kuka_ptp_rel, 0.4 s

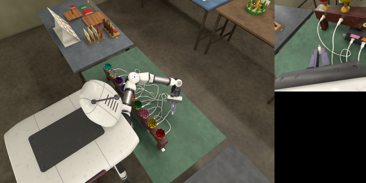R joints -49 101 112 85 29 87 120, 684 -17 949, -54 -53 -65, -66 75 -6, 10. Torso joints 681. Base. Camera 65 -448 2248, 32 47 -82, 81 -58 -2

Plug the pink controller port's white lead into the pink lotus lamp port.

PTP_REL {A1 -2.50, A2 2.97, A3 -0.27, A4 6.33, A5 5.87, A6 6.71, A7 9.08}
GRIP(0.5)
